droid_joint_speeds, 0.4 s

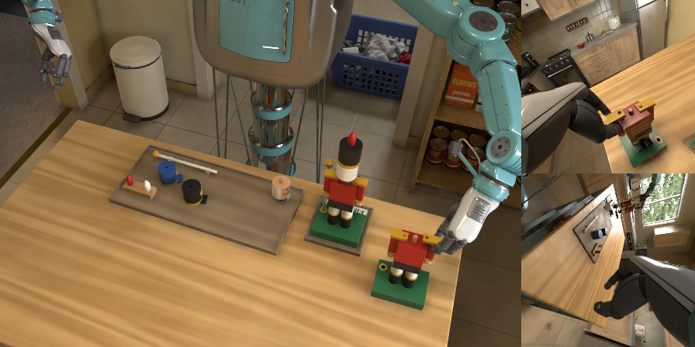R joints 99 99 -120 107 127 -31 -110, 391 -448 1091, 56 -13 -82, 24 97 0, 18, tips 15 24 125, 15 70 125, 7 43 74. L joints 63 67 -71 49 121 -50 -27, 510 553 1077, 0 -33 -94, -100 -4 1, 5, tips 16 -32 124, 16 -60 125, 7 -45 63. Torso joints 481. Base. Camera 1231 488 1972, -62 -27 -73, -39 92 -1

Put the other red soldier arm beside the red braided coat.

[0.00, 0.00, 0.00, 0.00, 0.00, 0.00, 0.00, 0.81, 0.000, 0.000, 0.000, 0.000, 0.000, 0.000, 0.000, 0.000, 0.000, -0.04, 0.00, 0.02, 0.00, 0.03, 0.03, -0.04, 1.00, 0.000, 0.000, 0.000, 0.000, 0.000, 0.000, 0.000, 0.000, 0.000, 0.000, 0.000, 0.000, 0.000]
